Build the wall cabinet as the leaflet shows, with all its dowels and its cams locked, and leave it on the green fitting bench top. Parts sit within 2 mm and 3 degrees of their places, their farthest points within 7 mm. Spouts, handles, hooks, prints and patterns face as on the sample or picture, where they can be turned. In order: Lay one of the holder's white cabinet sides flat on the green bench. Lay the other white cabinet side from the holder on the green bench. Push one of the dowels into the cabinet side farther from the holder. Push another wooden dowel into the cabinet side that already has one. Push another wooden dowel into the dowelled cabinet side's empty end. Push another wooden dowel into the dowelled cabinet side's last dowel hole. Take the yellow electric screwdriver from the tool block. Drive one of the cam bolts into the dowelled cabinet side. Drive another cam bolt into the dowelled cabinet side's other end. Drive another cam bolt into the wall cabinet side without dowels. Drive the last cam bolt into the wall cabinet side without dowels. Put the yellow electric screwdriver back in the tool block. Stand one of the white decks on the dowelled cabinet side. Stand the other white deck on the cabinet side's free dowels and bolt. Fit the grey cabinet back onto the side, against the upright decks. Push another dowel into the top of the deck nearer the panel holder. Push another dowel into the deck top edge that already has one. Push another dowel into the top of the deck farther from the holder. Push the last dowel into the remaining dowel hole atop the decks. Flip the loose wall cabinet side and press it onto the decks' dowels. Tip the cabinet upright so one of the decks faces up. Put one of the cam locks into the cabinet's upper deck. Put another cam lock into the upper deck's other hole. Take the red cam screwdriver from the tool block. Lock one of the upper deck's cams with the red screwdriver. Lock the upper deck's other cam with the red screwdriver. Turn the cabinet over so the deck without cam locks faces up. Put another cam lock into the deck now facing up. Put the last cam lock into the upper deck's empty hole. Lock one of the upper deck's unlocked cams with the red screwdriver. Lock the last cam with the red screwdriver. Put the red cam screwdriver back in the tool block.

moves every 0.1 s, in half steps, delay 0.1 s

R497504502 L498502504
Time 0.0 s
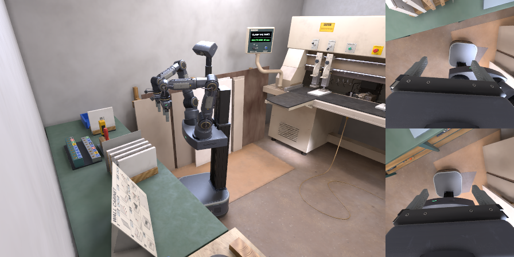C525 R429669701500600500473500596110e471594768 L454657626500600500473500596110e529595633

B499501501
L498502497 B499508505
R501500497 B500520511
B500533518
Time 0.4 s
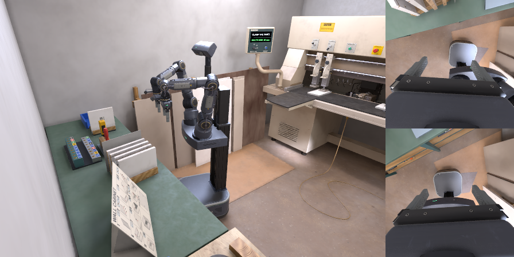C525 R429669699500600500472501596110e470594764 L454657624500600500472500596110e531595631

B501545526
B501555531
B502561534
B501565537
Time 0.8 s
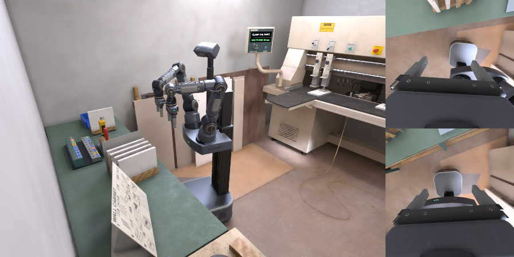C525 R437669670500600500464500593110e472594743 L468657598500600500464500593110e543595615

B501567538
B500568539
B501565537
B501561535
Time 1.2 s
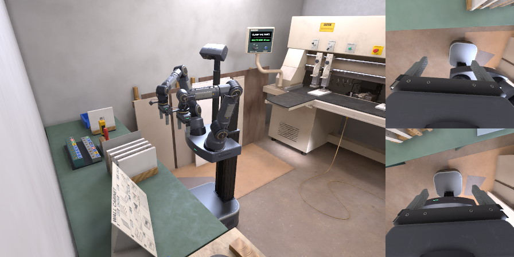C525 R451669634500600500454500589110e477594711 L489657565500600500454500589110e562595591

B501555531
B500547527
B500538522
B500526515
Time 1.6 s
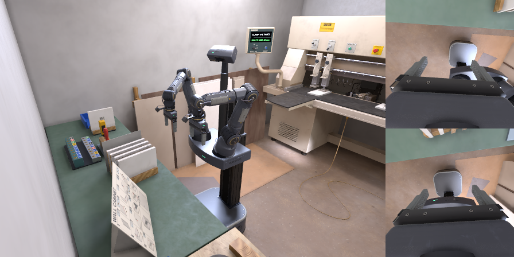C525 R464669606500600500446500584110e484594683 L509657541500600500446500584110e580595572

B501515509
hold
hold
hold
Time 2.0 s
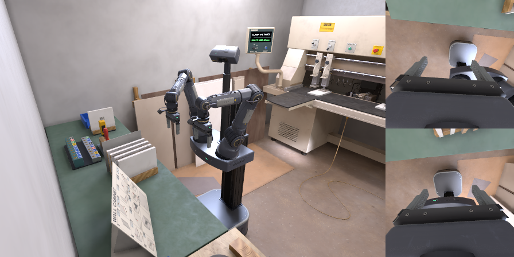C525 R467669600500600500444500583110e487594674 L514657536500600500444500583110e586595566

hold
hold
hold
hold
R501502502 L501502502
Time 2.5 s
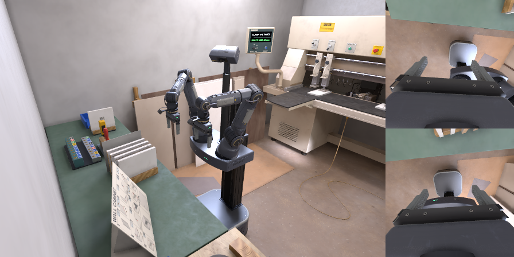C525 R468669600500600500444500583110e487594674 L514657536500600500444500583110e586595567

R501514502e499516498 L499514503e499514498
R500530504e500532500 L500530504e499532498
R500540504e500542500 L500538504e500542500
R500538504e500542500 L502536503e500542500
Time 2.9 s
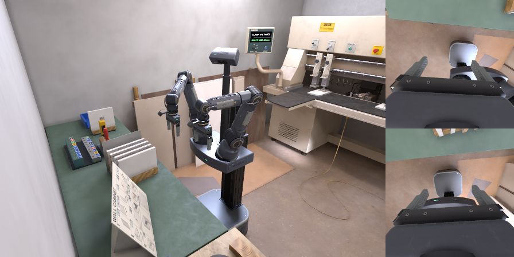C525 R468674600500600500444500583110e487597674 L514662536500600500444500583110e586598566

R499524503e500530500 L501524502e500530500
R499510503
hold
R502500503
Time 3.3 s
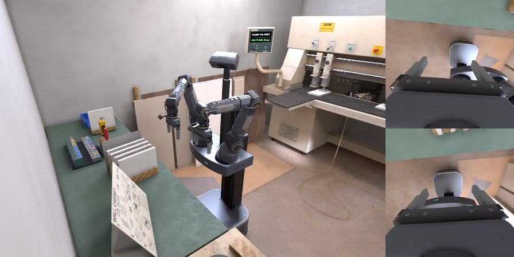C525 R468678600500600500444500583110e487603674 L514667536500600500444500583110e586605567

hold
hold
R492498510491500494460 L482502509499500503460
R480494517481500488460 L458504517496498505460
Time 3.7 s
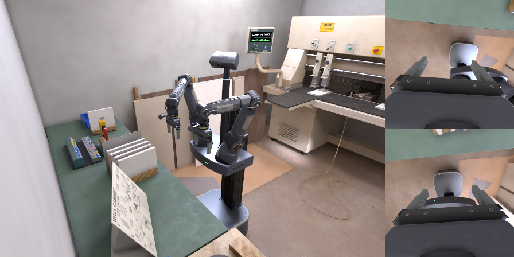C525 R468678600500600500444500583110e487603674 L514667536500600500444500583110e586605567

R468490527470500479460 L429506526493498507460
R460488534461500472500 L410506530492498510500
R452484540454500468460 L392510535491496513460
R449480543451500467460 L384510537491496515460
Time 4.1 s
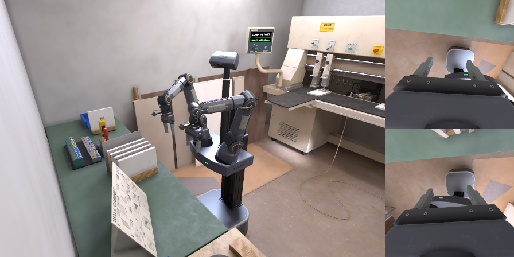C525 R462677604514597480446525580085e488604685 L500668540495600496443500582085e578604564

R448478545448500466500 L380510538491496515466
R448476545448500466500 L381510536490496514500
R447476543448500466500 L382510538488496515500e413512493
R445474544448500466500 L381510539489496516500
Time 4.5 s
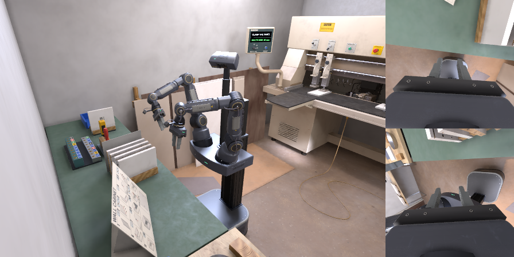C525 R449671615539572443460569560045e488605691 L472671548485598488440501580036e561605561

R448474542452500469500 L381510536491496515500
R452476540456498471500 L380510538490498514500
R465482531467498478500 L383510535488496515500
R479488523477500486500 L386510533488496515500
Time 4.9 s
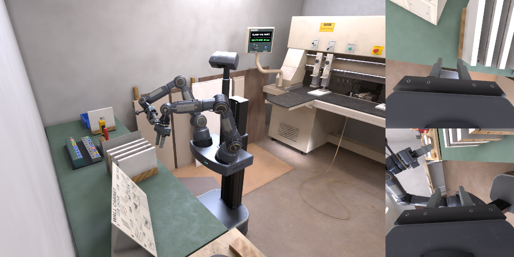C525 R437666623552539424478592532045e477608688 L445674556475595480438500578036e541609563

R493492511489500493500 L404520527491498513500
R499498503 L423530520492498510500
L453536508495498508500
L479534501
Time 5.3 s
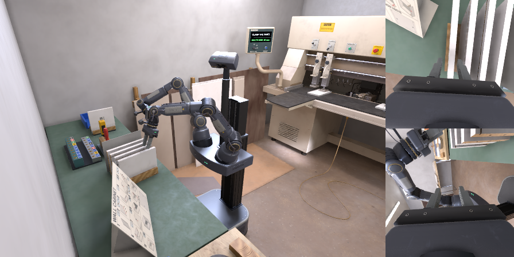C525 R435665625553531421483595525045e472611687 L426679562469591473436501577036e523616569

L495522496
R503498501
hold
hold
hold
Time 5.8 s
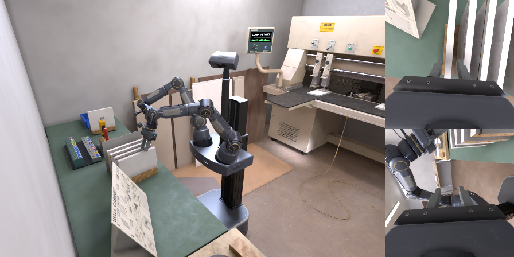C525 R435665625553531421483595525045e472611687 L424683561468591473436500577036e520617570

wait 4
R504498500 L504498502
hold
L503498501
hold
hold
L494514490
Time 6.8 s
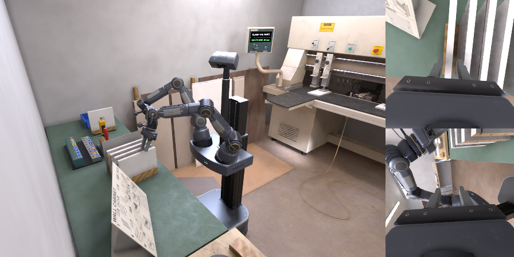C525 R436665625553531421483595525045e472611687 L424683561468591473436500577036e520617570

L485530479
L478548476
L478556480498500501500
L483554485
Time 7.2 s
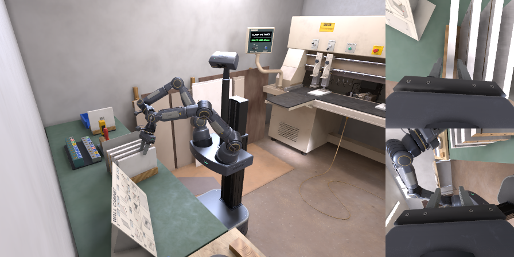C525 R436665625553531421483595526045e472611687 L421689558468591473436500577036e517620569

L488540489500500500464
L493522493
hold
L501500502
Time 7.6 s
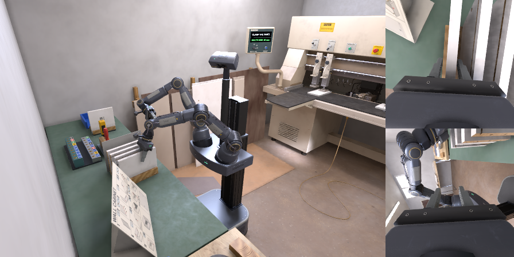C525 R435665625553531421483595526045e472611687 L418698555468591473436500577036e512624568

hold
L503500501
hold
hold
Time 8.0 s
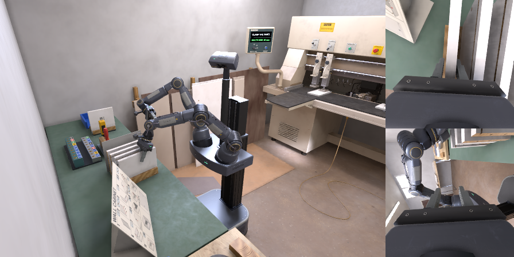C525 R436665625553531421483595525045e472611687 L418698555468591473436500577020e512624568

hold
L506478501
L508456505
R504498502 L513422506
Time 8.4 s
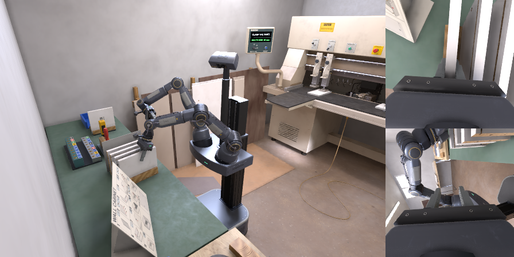C525 R435665625553531421483595526045e472611687 L418696555468591473436500577018e513624568

L522398510499500503500
L548392513504500507500
L569398516508500509500
L586404513512500511500
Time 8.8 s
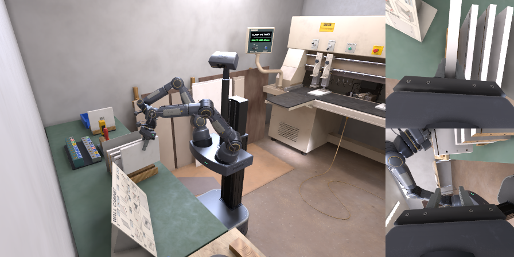C525 R435665625553531421483595525045e472610687 L425677558466591476436497577018e521617568

L588414513514502510500
L592416515517502513500
L592418518521502518500
L588426523530502526500
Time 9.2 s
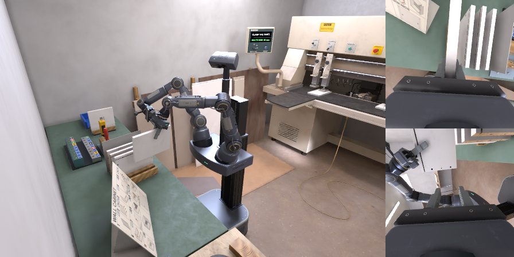C525 R436665625553531421483595525045e472610687 L444659560458590487438482576018e544607565

L576440528541502531500
L557460528545502534500
L540478527546502535500
L530488526546502535500
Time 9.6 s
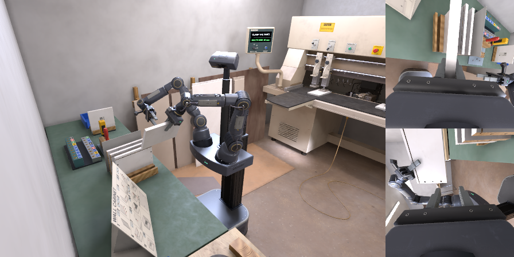C525 R436665625553531421483595525045e472611687 L459648566439578513447447566018e570604563

R503498501 L526490524546502535500
R508486490495500496500 L525490522546502535500
R518472477489500493500 L527490521547502537500
R529452460484500489500 L529490520548502536500
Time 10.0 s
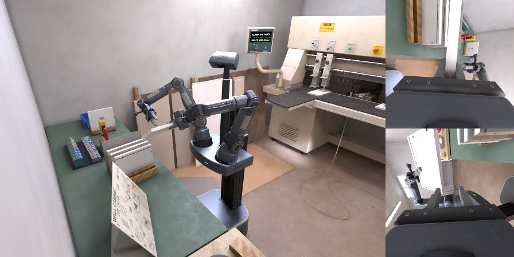C525 R437663623554528421484596523045e472610687 L464647571422550538467416543018e584604566

R538438448479500485500 L529488517545502534500
R542432443476500484500 L527486516542502533500
R539432445476500484500 L524488516540502529500
R529448460483500487500 L518490510530500521500
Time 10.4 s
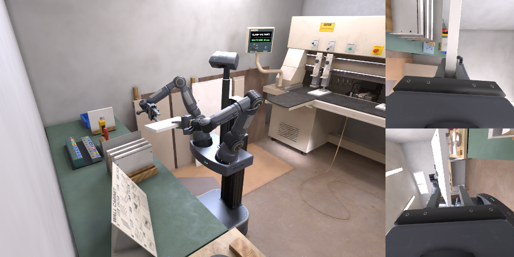C525 R445650612556509418495600508045e476609687 L470645574415515550491401513018e588605568

R521466473487500491500 L511492507520500516500
R511482488 L508494505511500510500
hold
hold
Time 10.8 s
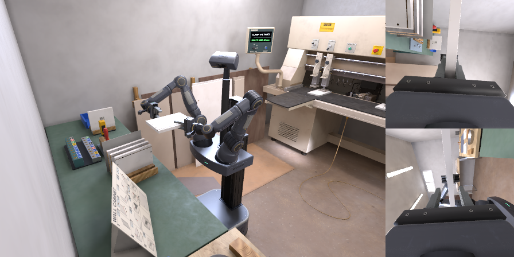C525 R448644606556500417500600500045e477608687 L472644575414501551499400501018e587605567

hold
hold
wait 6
R511502491497502499500
R523504476497504499500
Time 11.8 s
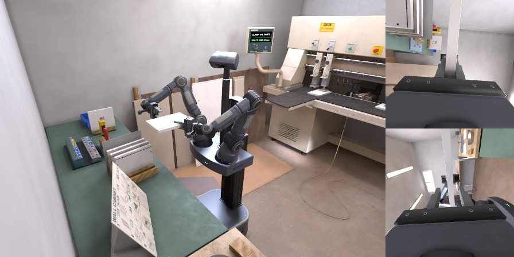C525 R448644606556500417500600500045e477608687 L472644575414501551499400501018e587605567

R532504464497502499500
R531500459
R527500464
R521498473500500500460
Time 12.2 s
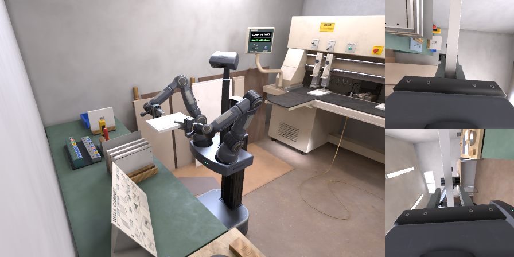C525 R454645598555498417500600498045e478608687 L472644575414501551499400501018e587605567

R512498485500502500460
R507498496500500500460
R503498501500500500460
hold
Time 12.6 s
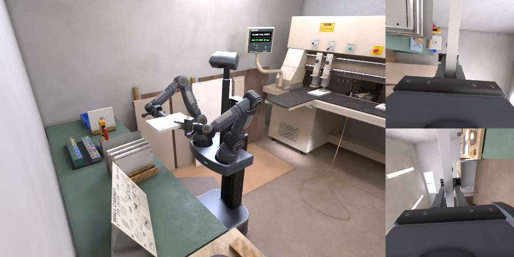C525 R456644595555498416501600498020e478607686 L472644575414501551499400501018e587605567

hold
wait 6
L502496503501500502519
hold
hold
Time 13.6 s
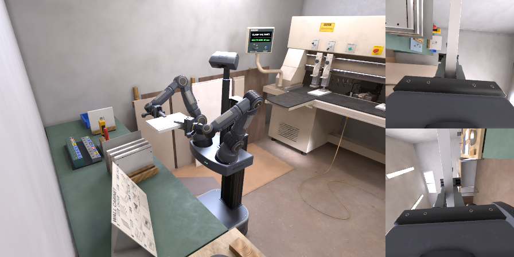C525 R456644595555498417501600499018e478607686 L472644575414501551499400501019e587605568

hold
R502494503
hold
R496496512 L511500498
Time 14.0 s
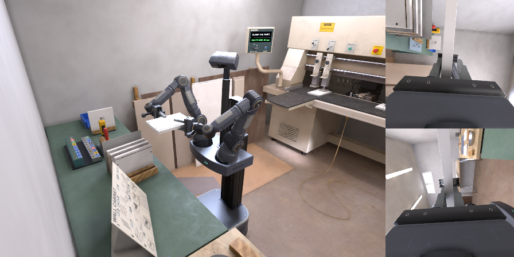C525 R456645595555500416500600500018e479607686 L472644575414500551500400500037e587605568

R486496527 L528500487
R470498547496504498500 L541500479499500498500
R454500566496508498500 L543502475496500498500
R443504578497518499500 L522508482490500492500
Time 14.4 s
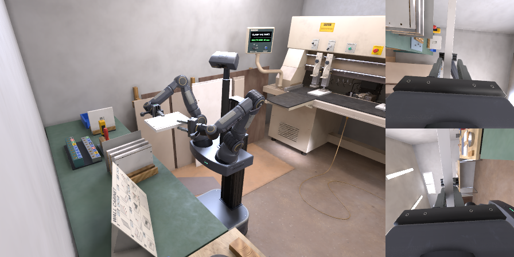C525 R451645601553500415500600500018e479607687 L479644571414501551499400501037e590605570

R437506580497528499500 L489514493483500487500
R436508578498534497500 L462520503475500483500
R436510575498534497500 L448524507472498478500
R436510575497536499500 L443524507469498477500
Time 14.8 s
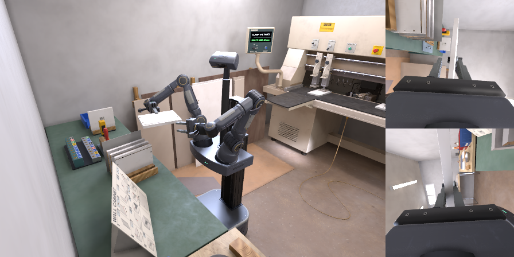C525 R438647618534500406500600500018e482607692 L475648570415518550489402515037e591605570

R436510575497536499500 L445524506469498477500
R433510577497536499500 L445526506469496477500
R433510577498536501500 L445526506469496477500
R436508575498534501500 L447524505469498477500
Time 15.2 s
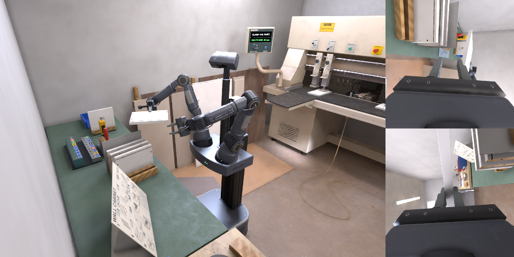C525 R423650635508501400500600501018e484607694 L462654571420543541472411536037e583604565

R438508574497534499500 L446524503469498477500
R448508563496528500500 L447524502470496479500
R463504547496520500500 L446522501468496480500
R480500529497512499500 L446522501467498478500
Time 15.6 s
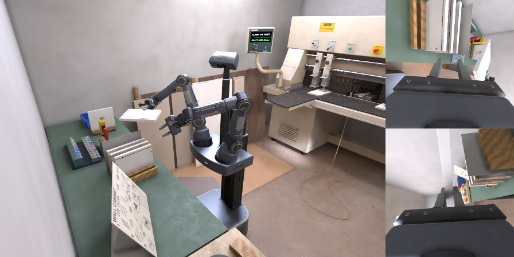C525 R411653649484501401500600501018e483608695 L450659571428563528457428554037e571604561

L449524501469498477500
R501496502 L451524500469496477500
R503496501497500502500 L451522500469496477500
L446520501469498477500
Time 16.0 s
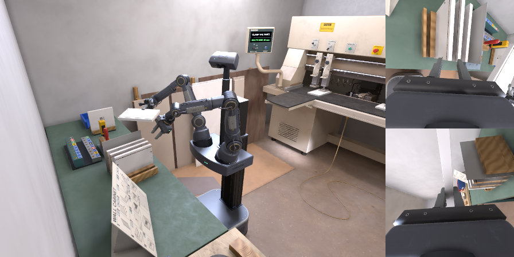C525 R409653651481501402501600501018e483608696 L438664571440580510446451568037e553605564

R503496501 L448520500469498477500
L449520501469498477500
L449520501467498478500
L452524499470498479500
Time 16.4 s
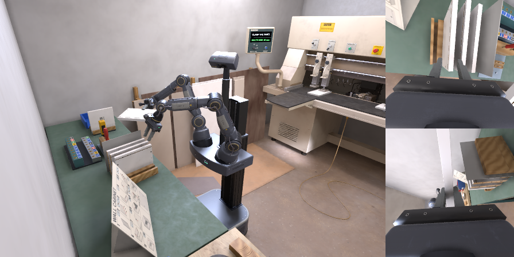C525 R409653651480501402500600501018e483608696 L426669571455589490438477575037e533609573

L452532499473498479500
L463538497480498487500
L478544495489498493500
L492532495
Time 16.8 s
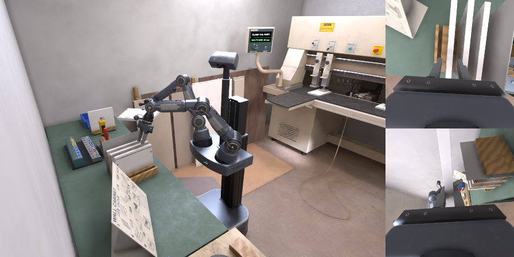C525 R408653652481501402500600501018e483608696 L417676571468591473436500577037e516618582

L501514497498500501500
hold
hold
hold
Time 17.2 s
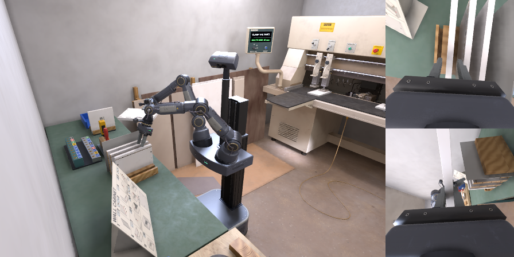C525 R409653652481501402500600501018e483608696 L416680570468590472436501576037e514620583

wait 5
R503492498
hold
hold
R504496500
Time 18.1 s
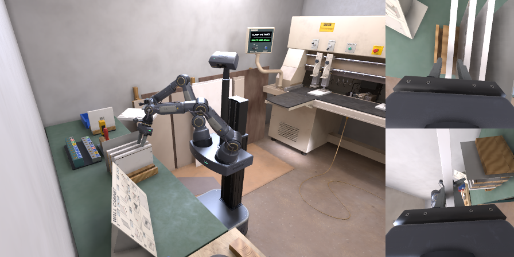C525 R409653651481501402500600501018e483608696 L416680570468590472436500576037e514620583

hold
L503500501
L498512497
L493526493502502499500
L487540487
L483548485
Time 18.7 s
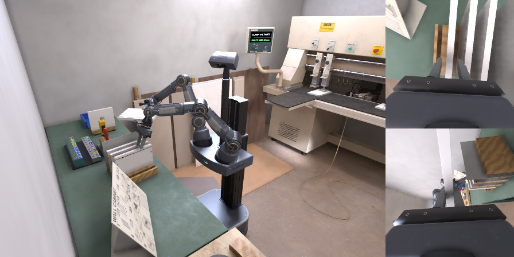C525 R409653651481501402500600501018e484607696 L415683569468591473436500577037e512621583

L483552485
L486552485
L489544486
L491530489501500502463
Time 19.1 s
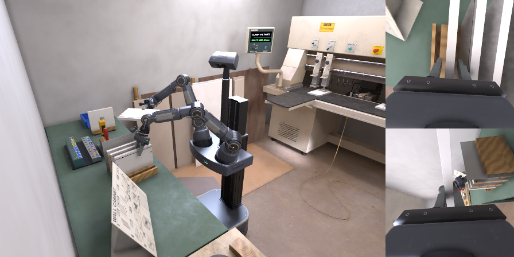C525 R409653651481501402500600501018e484607696 L411695566468591473436500577037e507626581

L496514493
L499506498
hold
hold
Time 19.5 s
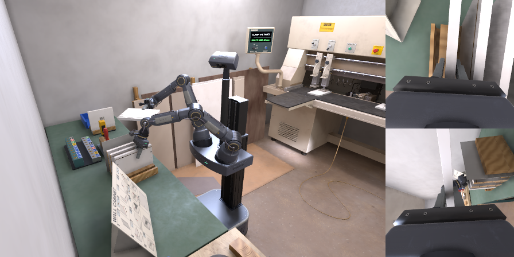C525 R409653651481501402500600501018e484607696 L409698565468591474436500577026e505628580

hold
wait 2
L506478501
L509454504
L513420506
